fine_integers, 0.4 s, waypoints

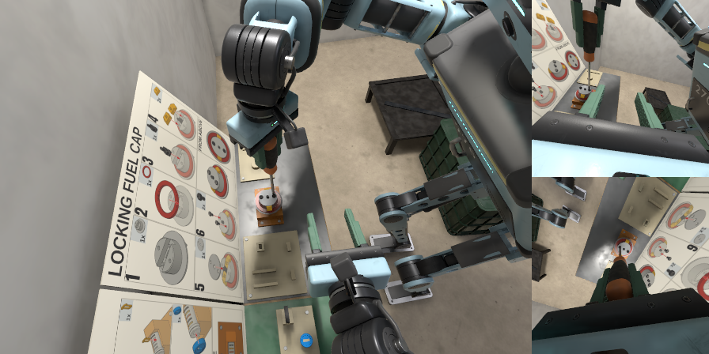R 550 -9 205, 0 0 -100, 77 64 0, 29. L 460 117 171, -1 -97 -25, -100 1 1, 54. Base. Camera 558 311 649, 0 -53 -85, -99 11 -7
55015,-867,20483,13317,28450,31,2881,45978,11738,17063,13940,-13933,10665,5401,0,0,0

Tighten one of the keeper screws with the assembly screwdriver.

55088,-564,20475,156,31422,32,0,45982,11748,17073,13949,-13945,10659,5401,-5,2,-1
